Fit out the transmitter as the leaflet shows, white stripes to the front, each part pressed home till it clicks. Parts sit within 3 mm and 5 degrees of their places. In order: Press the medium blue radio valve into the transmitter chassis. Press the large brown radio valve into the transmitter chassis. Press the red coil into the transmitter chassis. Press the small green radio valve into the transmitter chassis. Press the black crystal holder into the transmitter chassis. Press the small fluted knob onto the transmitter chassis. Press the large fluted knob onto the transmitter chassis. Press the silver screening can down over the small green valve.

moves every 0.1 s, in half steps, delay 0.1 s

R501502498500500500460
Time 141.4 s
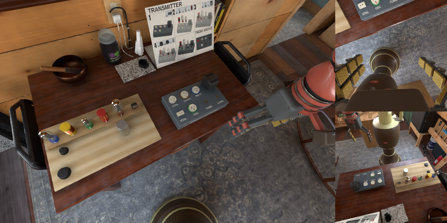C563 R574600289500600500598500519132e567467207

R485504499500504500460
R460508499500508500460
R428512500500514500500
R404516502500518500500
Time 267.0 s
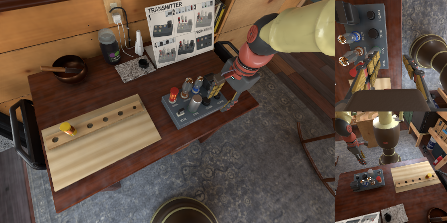C563 R561620324500600500547500412061e563488239

hold
hold
hold
hold
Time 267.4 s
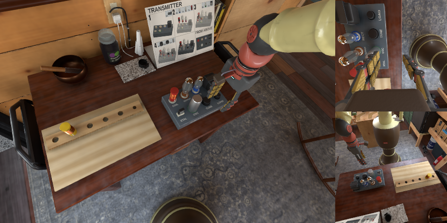C563 R561620324500600500547500412061e563488239

done
